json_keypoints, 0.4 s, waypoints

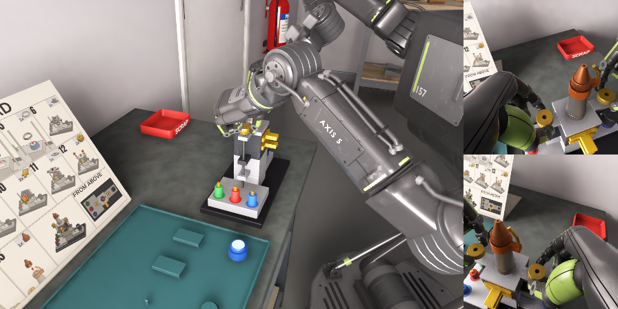R 457 -92 190, 23 41 -88, 87 -50 0, 10, tips 15 29 124, 15 64 125, 6 44 68, -10 41 60, -21 40 55. L 512 3 188, -24 -41 -88, -87 50 0, 10, tips 15 -29 124, 16 -64 125, 7 -44 69, -10 -40 61, -21 -40 55. Base. Camera 632 605 507, -13 -84 -53, -99 15 1
{"right": {"points": [429.0, -140.8, 295.6, 444.0, -84.4, 189.6, 469.9, -99.3, 189.6], "thumb": [14.7, 29.1, 123.9], "index": [15.1, 64.3, 125.2], "middle": [6.5, 43.7, 68.1], "ring": [-9.7, 40.5, 60.3], "little": [-20.9, 40.2, 54.5]}, "left": {"points": [540.9, 52.6, 293.4, 499.3, 11.0, 187.7, 525.6, -4.1, 187.6], "thumb": [15.1, -28.5, 124.5], "index": [15.8, -63.9, 125.1], "middle": [6.8, -43.8, 68.7], "ring": [-9.6, -40.5, 61.0], "little": [-21.0, -40.0, 55.4]}, "base": [0.0, 0.0, 0.000]}

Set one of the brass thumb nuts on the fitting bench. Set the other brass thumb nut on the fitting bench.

{"right": {"points": [430.1, -140.3, 299.2, 449.4, -86.1, 193.4, 466.8, -96.0, 193.4], "thumb": [16.3, 41.4, 120.9], "index": [17.3, 50.4, 121.2], "middle": [6.5, 43.7, 63.4], "ring": [-9.7, 41.5, 57.3], "little": [-20.9, 40.5, 51.4]}, "left": {"points": [541.6, 52.4, 298.1, 504.6, 8.2, 192.4, 522.0, -1.8, 192.4], "thumb": [16.1, -43.5, 120.4], "index": [17.4, -52.3, 121.8], "middle": [6.8, -43.8, 63.8], "ring": [-10.1, -41.4, 56.5], "little": [-21.3, -41.1, 52.1]}, "base": [0.3, -0.3, 0.001]}
